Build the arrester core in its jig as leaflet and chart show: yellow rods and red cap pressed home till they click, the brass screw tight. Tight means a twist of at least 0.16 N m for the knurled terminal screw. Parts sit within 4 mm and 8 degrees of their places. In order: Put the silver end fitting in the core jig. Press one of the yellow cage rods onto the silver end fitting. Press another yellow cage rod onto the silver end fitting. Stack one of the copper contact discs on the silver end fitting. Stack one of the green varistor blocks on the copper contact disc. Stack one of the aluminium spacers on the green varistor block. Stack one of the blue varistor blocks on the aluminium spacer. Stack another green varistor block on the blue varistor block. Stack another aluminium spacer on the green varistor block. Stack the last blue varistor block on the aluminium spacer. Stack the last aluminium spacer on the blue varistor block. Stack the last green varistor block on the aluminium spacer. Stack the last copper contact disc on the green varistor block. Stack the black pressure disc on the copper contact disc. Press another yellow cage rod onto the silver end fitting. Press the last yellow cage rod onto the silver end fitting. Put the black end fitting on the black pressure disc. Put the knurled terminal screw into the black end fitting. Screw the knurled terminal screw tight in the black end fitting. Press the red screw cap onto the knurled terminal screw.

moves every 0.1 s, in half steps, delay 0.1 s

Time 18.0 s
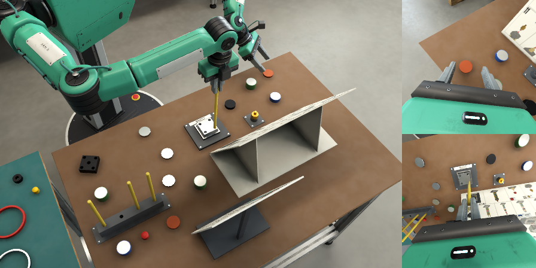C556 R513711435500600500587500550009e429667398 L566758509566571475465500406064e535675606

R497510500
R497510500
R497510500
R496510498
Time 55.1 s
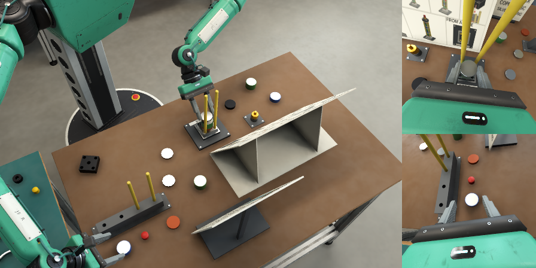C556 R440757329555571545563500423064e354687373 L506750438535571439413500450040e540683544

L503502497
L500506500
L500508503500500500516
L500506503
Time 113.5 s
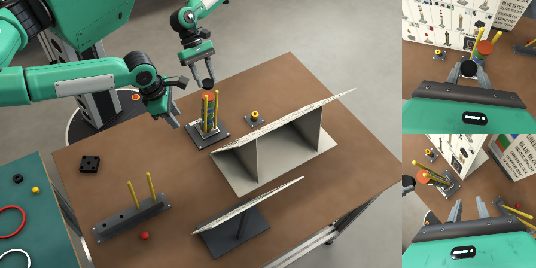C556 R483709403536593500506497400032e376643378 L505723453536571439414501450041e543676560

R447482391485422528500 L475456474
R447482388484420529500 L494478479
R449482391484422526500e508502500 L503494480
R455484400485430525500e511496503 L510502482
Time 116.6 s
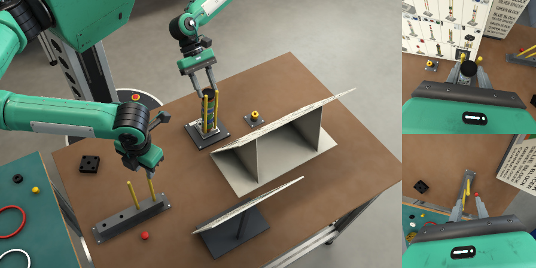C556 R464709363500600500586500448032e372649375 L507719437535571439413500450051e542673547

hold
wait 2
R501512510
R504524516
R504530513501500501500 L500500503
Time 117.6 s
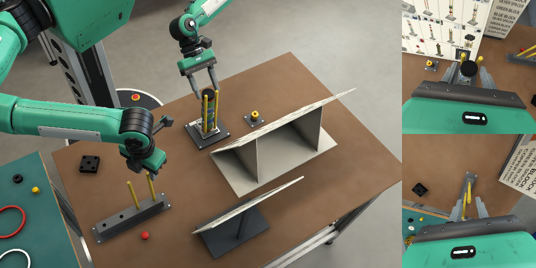C556 R465716365499600500586501448032e373652375 L507719438535571439413500450056e542674547

hold
hold
hold
R497498503500500500468 L499498501
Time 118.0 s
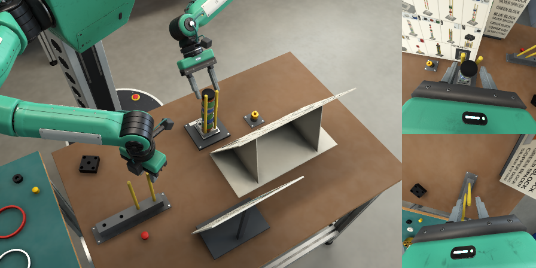C556 R465718365500600500586501448032e373653375 L507719438535571439413500450056e542674547

hold
hold
hold
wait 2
R500476503 L488488519
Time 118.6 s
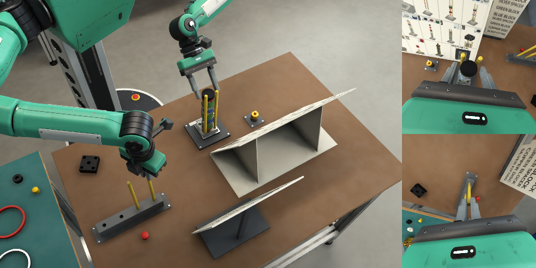C556 R465718365500600500586501448009e373653375 L507719437535571439413500450056e542674547

R500450503 L480482538
R500424506 L483484557500506500500
R497414514499498499500e501462510 L494500566500514500503
R486434541500494500500 L521528560500524500500
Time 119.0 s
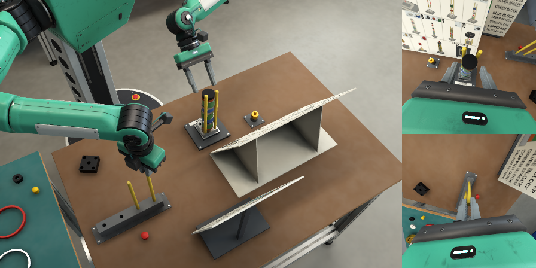C556 R465710365500600500586500448009e372650375 L504717444534571438412501452056e542672552

R475462570500488500500 L547556549500532500492
R466488598501482501500 L564576547500538500500
R468498615501478501500 L568584549500542500500
R482504627500476500500 L565580549500540500500
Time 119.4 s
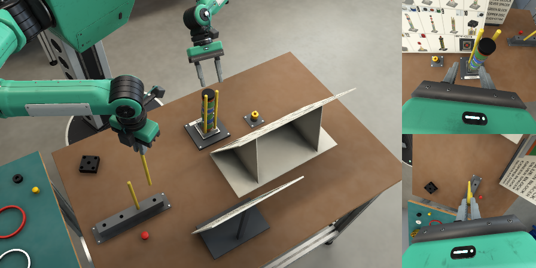C556 R460701378500600500589500455009e367645376 L512727455520571432404500471051e543677574

R502506630500476500500e532484508 L559568546499536501497
R529506627501476501500e565480513 L543550534499526501500
R547506620503476500500e587482520 L529532522499518499500
R557508616503478500500e600486524 L512516510
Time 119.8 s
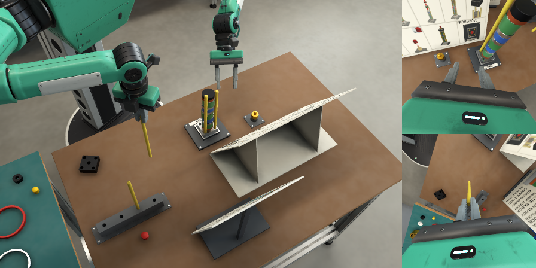C556 R461702404500600499596500471009e372642378 L525741463502570429400499496048e540678591

R560508616501478499500e604488531 L503504503500504500500
R562506615500476500500e609494537
R565506612501476499500e609496546
R579506601501476499500e612500551
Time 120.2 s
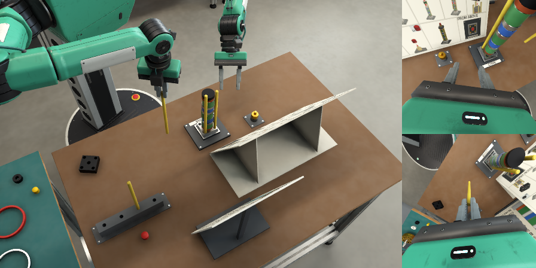C556 R474704427499600500599501488009e394639384 L527744464499570429400500501048e540677592

R591506585500476497500e610508558
R606506563500476497500e608516563
R612504543500478497500
R598502526501482499500 L497498500
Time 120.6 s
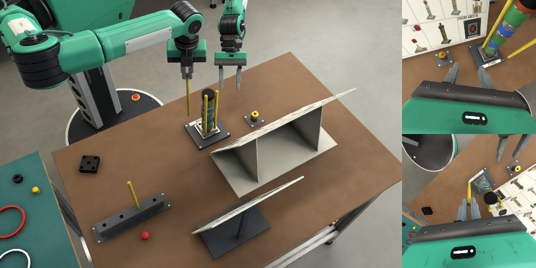C556 R494705446499600500600501505009e417640396 L527744465499570429400500501048e540677592

R576502514499486499500
R545504499499490499500
R522504488
R503506480
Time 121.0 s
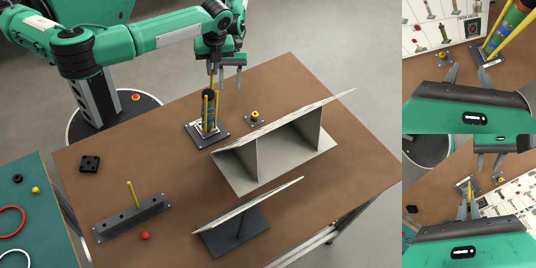C556 R511706449499600500599501516009e430644405 L527744465499570429400500501048e540677592

R496504481
R495502489
hold
hold
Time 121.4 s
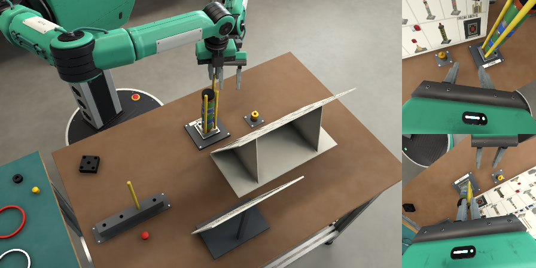C556 R511708446500600500599500516009e429645404 L527744465499570429400500501048e540677592

R497498500
hold
hold
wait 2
R494498497 L493498498
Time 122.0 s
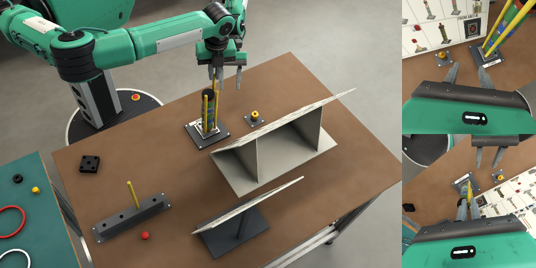C556 R511708446500600500599500516009e429645404 L527744465499570429400500501048e540677592

hold
hold
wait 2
R496498498
R492500494
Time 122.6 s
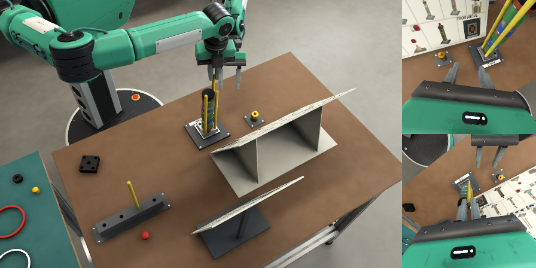C556 R511708446500600500599500516009e429645404 L526744464499570429400500501048e540677592

R489502491
R489502491
R489502494
R490502495
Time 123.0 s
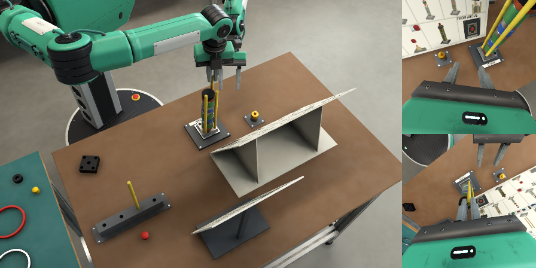C556 R510708444500600500599500516009e428645402 L526744464499570429400500501048e540677592

R494502497
R496504498
R497508500
R497510500
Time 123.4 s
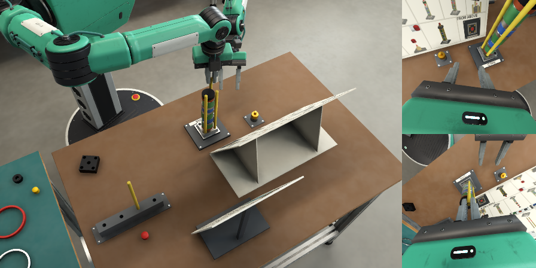C556 R509709444499600500599500516009e427646401 L526744464499570429400500501048e540677592

R497510500
R496510501
R496510501
R497510500
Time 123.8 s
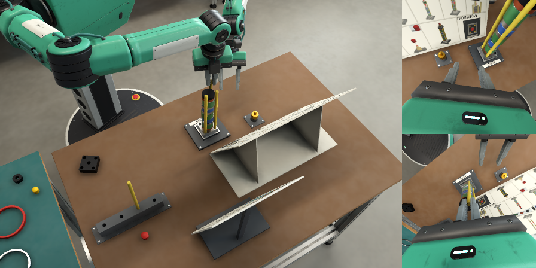C556 R509712444500600500599500516009e427647401 L526744464499570429400500501048e540677592

R497510500
R497510500
R496510498
R497510500
